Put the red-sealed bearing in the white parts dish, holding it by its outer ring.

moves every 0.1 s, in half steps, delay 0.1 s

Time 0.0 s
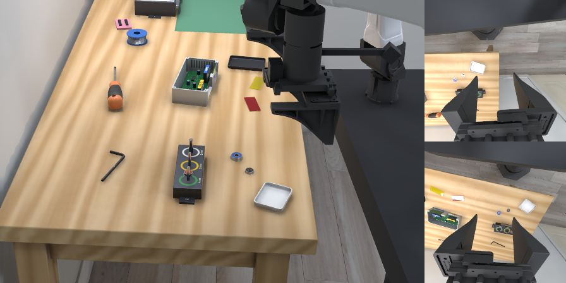C532 R542641547500600499506499400075 L549644490500600501504501400075

hold
R495502496498496501500 L501500490
R486508492497492502500 L501502476
R478512488495484503500 L502502454
R470516486494476506496 L502500435
R460520482491468508500 L500500429
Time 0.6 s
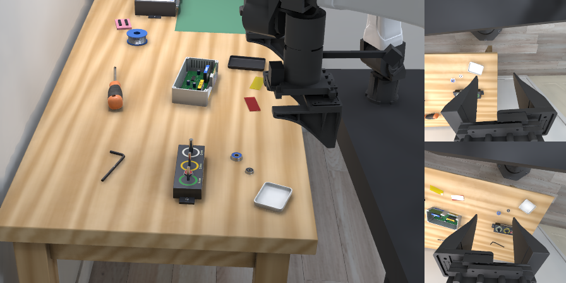C532 R542642547500600499508499400075 L550644487501600500505500400075

R454522479489462509496 L501498433
R446524478489454512500 L498500452
R439526475487448513500
R435528475487444513500 L497500488
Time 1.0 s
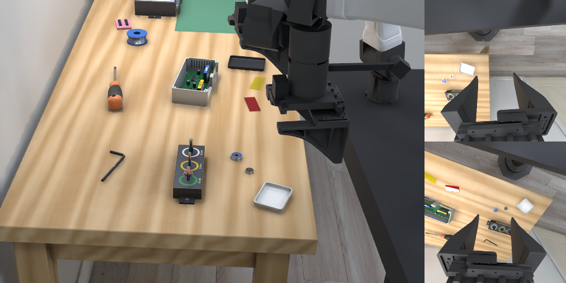C532 R537645545498600496521497402068 L550644477501600500506500400075

R434532473485440514495
R434532473485438514500
R434532473485438514500
R432532472486438516500
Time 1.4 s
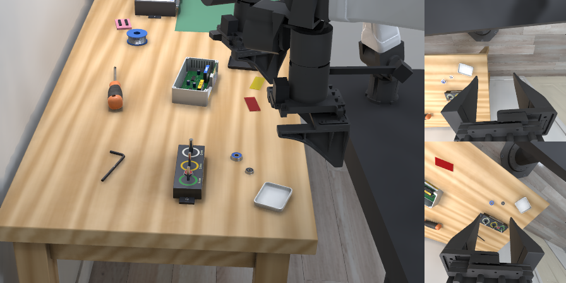C532 R529650542495599490544494411063 L550644475501600500505500400075

R432532472486438516495
R434534473486438516500
R434534473484438515500
R432532472484438515500
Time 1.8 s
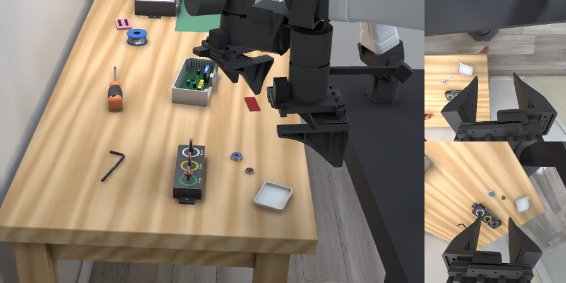C532 R519655539493598483569492428058 L550644475501600501504501400075

R433532469484438515495
R435534468486438516500
R439538470486438516497
R440538472486438516500
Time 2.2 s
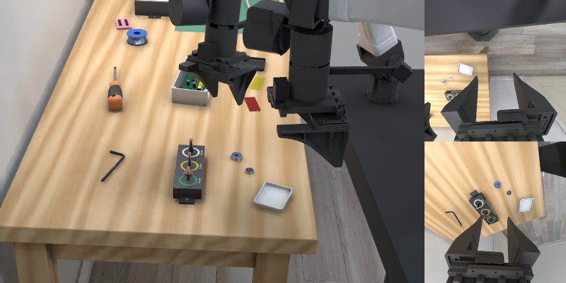C532 R512660536493597477584493446053 L550644475501600501504501400075

R441538471485438514500
R442538468485438514500
R444540467485438514496
R450542470485444514500
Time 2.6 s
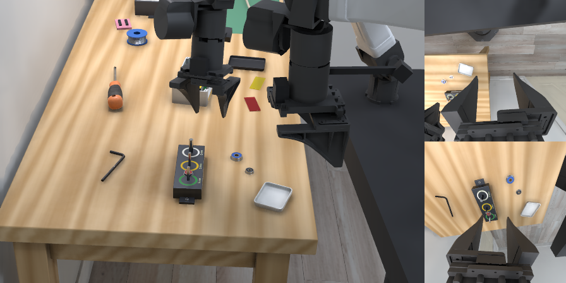C532 R503666532496595470596496473046 L550644475501600501504501400075

R457542473487452513500
R465538475490464511500
R472532478493478507500
R480526480
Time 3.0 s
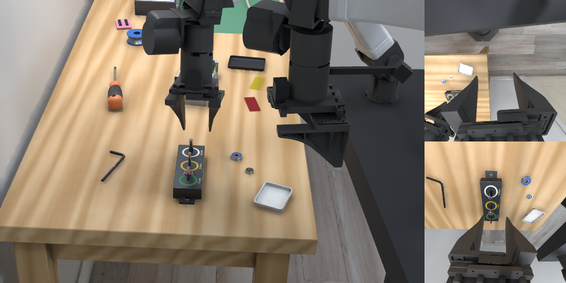C532 R498672530499594465600498492046 L550644475501600501504501400075

R488522484
R493516488
hold
R496508493498498501500
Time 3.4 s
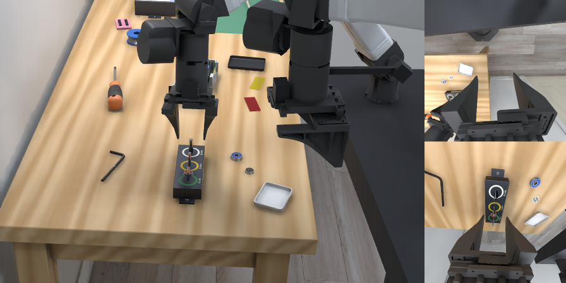C532 R496675528499593464600500496046 L550644475501600501504501400075

hold
R498504494497498499494
R497508488
R496518474496498500494
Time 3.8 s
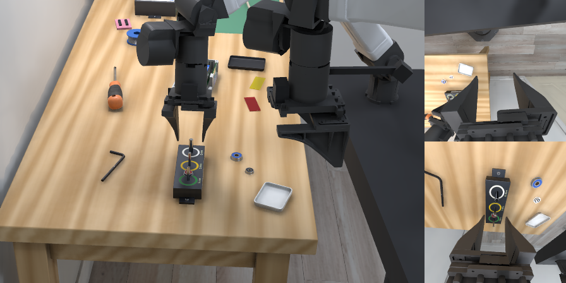C532 R496676527499593464600500496040 L550644475501600501504501400075

R496528460493496500500
R495538447489496502496
R491542444
R490544447488500503500
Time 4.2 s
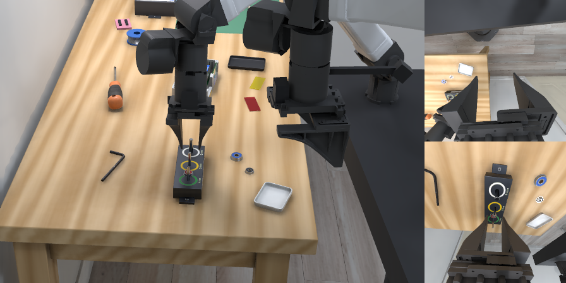C532 R496679524500593463600499498030 L550644475501600501504501400075

R490540459
R492532469491502501497
R493524478
R495518484494500502500
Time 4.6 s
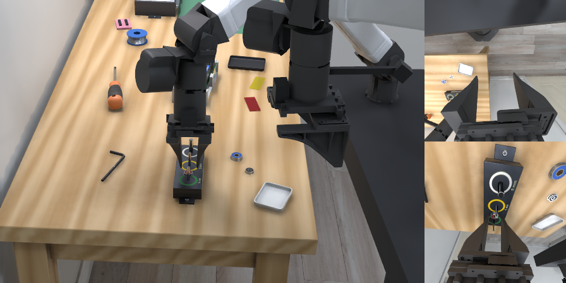C532 R496685518500592460600500499027 L550644475501600501504501400075

R497514488
hold
hold
R499506491496500500473
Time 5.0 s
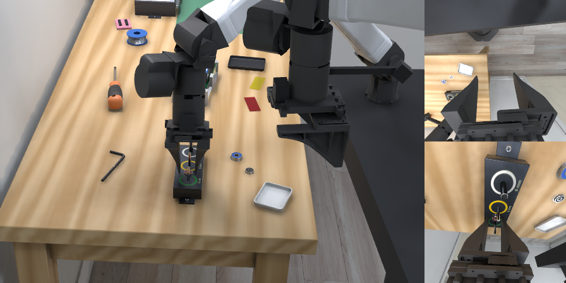C532 R495687517499591459600501499027 L550644475501600501504501400075

hold
hold
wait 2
R500496493497500499500
R504480495499500498500
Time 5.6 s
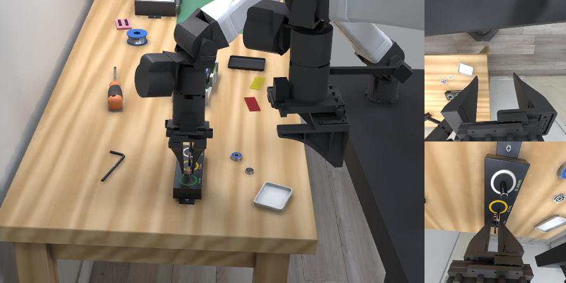C532 R495687517499591459600501499015 L550644475501600501504501400075

R506460494
R508442497
R512438500
R513446501
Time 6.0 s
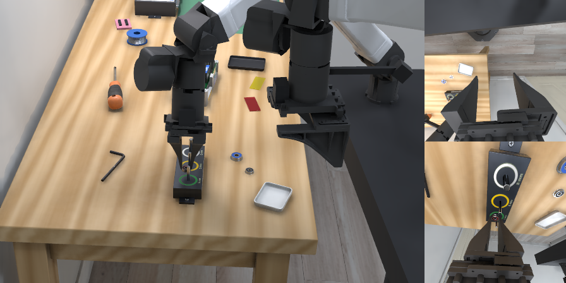C532 R494682516498591458600502500015 L550644475501600501504501400075

R515462502500502493500
hold
hold
hold
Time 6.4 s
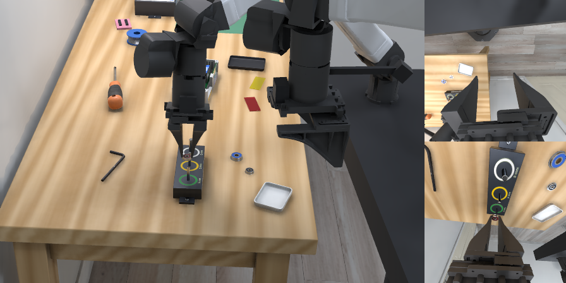C532 R495677516499591458600501500015 L550644475501600501504501400075

R511494498
R520494494498502501500
R536494489499502503500
R568494481499502506500
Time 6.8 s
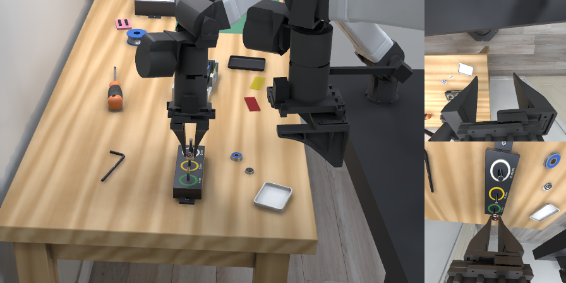C532 R497677517500591459600500500015 L550644475501600501504501400075

R590492474
R608490469
R612492465
R611502463
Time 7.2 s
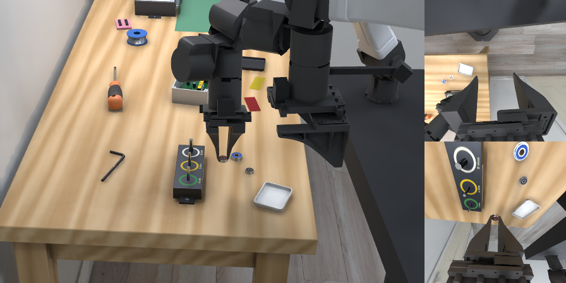C532 R516676513502592460600499502015 L550644475501600501504501400075

R609518462
R587542469
R558558475496510505500
R523556481
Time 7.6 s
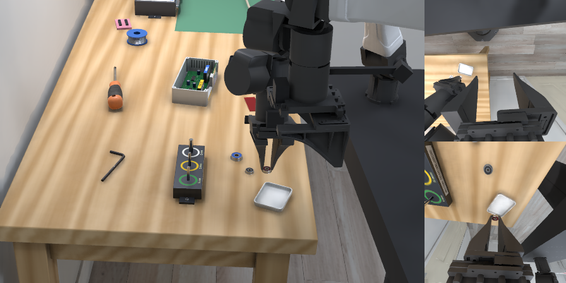C532 R533680510502592461600499503015 L550644475501600501504501400075

R500540481
hold
R487510487
hold
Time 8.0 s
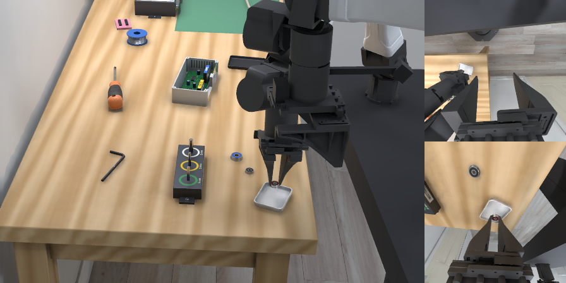C532 R536686509500591460600500500015 L550644475501600501504501400075

hold
R494516494
R496526493
R496530493
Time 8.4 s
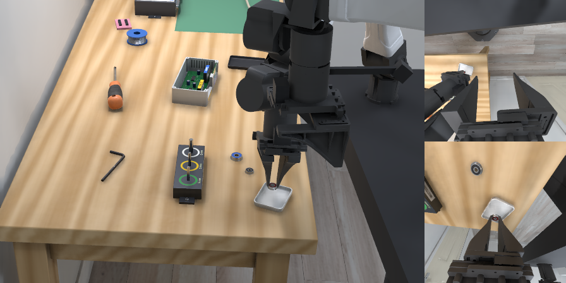C532 R535687508499591458600501500015 L550644475501600501504501400075

R494526494
R494520494
R492516495
hold
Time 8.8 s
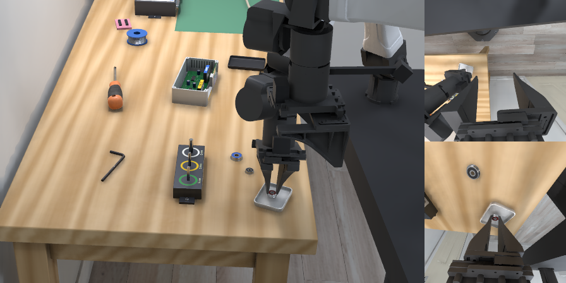C532 R535691507499591459600500500015 L550644475501600501504501400075

hold
hold
R496504498501502502512
hold
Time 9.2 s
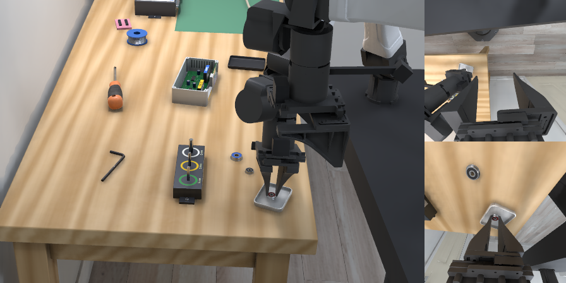C532 R535692507499591459600501499015 L550644475501600501504501400075

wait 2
R498502501
R502494503
R504480507502502499500
R505460508
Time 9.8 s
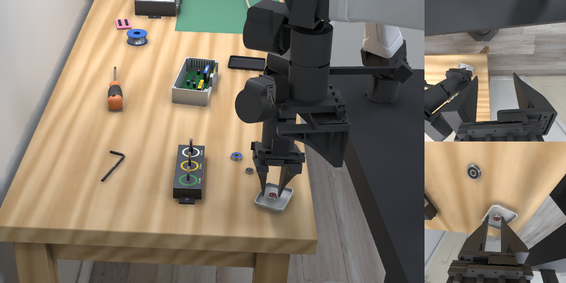C532 R535691507499591458600501499026 L550644475501600501504501400075

R505438511502500499521
R506422517
R510416527502498496529
R515426531
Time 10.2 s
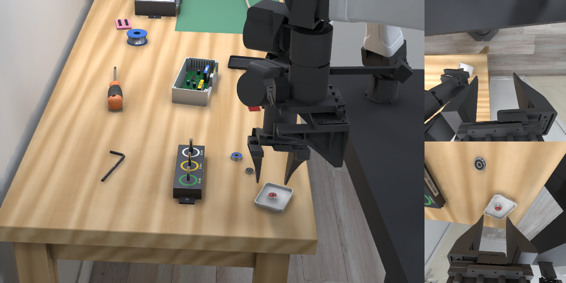C532 R534682507497590457600503499058 L550644475501600501504501400075

R515442531
R516466525
hold
hold
